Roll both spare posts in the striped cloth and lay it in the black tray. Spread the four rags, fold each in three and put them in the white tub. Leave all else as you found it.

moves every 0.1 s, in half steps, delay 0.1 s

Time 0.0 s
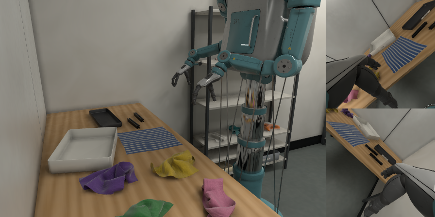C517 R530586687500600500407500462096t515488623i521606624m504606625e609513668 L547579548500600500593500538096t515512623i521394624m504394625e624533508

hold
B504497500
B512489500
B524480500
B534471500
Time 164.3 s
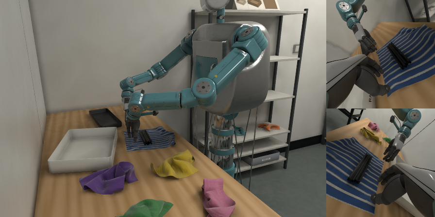C517 R450616575499600500505500400040t515519625i521574625m504574625e491556654 L459617527495600498538500408038t515480624i521427625m504427625e537556492

R484512507500468500500 L482518503498500502500
R482514507500474502500 L486520501
R484520505500482502500 L488522501
R486530503500492500500 L490526501
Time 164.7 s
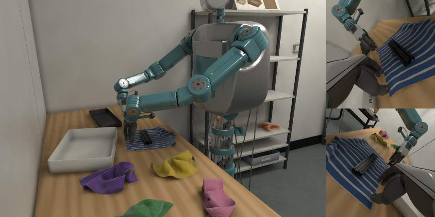C517 R446618576499600499526499403038t515520625i521573625m504573625e488555647 L456621528494600497538500407038t515480624i521427625m504427625e533554498

R486538503 L494526502
R488536501 L496522500
R494524500 L498518500
R498516500 L500514500
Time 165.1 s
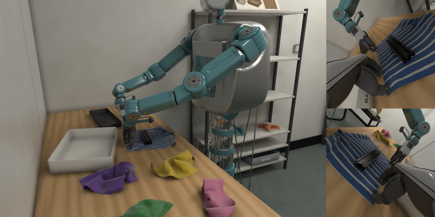C517 R444625577499600499528499404038t515520625i521573625m504573625e487556641 L455626528494600497538500407038t515480624i521427625m504427625e529551503

R500514500 L500512500
R500514500 L498512498
R500512500 L500512500e474468535
R500510500t500502500i500499500 L502510502t500498500i500501500e481476527
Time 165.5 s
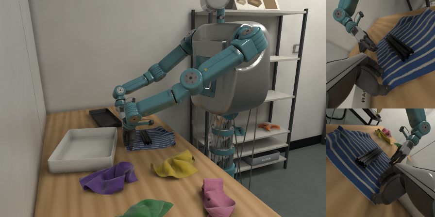C517 R444628577499600499528499404038t515520625i521573625m504573625e488557639 L454628528494600497538500407038t515480624i521427625m504427625e527548508

Rt500507499i500496500m500498500 Lt500493499i500503500m500502500e496494508
Rt501513498i500492499m500496499 L502504502t501486497i500507499m500504499
R500504498t501521495i500487497m500493498 Lt502479494i500512497m500507498
R500504498t501517495i500488497m500493498 Lt502482495i500512497m500507498
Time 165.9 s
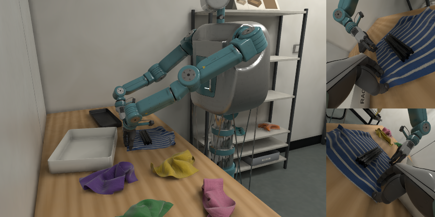C517 R444629576499600499528499404026t516528623i521569625m504571625e488557639 L455629528494600498538500407026t515471623i521431625m504429625e525546511

Rt500508498i500492498m500495499 Lt501491498i500508498
Rt500498501i500499500m500498500 Lt500501502i500501501m500502501
Rt499494502i500503501m500500501 Lt499506503i500498502
Rt499493503i500504502 Lt499507503i500497502
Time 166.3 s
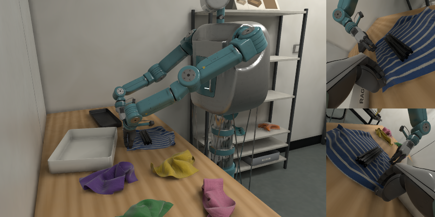C517 R444629576499600499528499404009t516539621i521560623m504565623e488558638 L455629528494600497538500407007t517460621i521440623m504435624e525546511

Rt499494502m500500501 Lm500501501
L500502500t499513502i500489502m500495501
Rt500497501 Li501487502
Li501487502
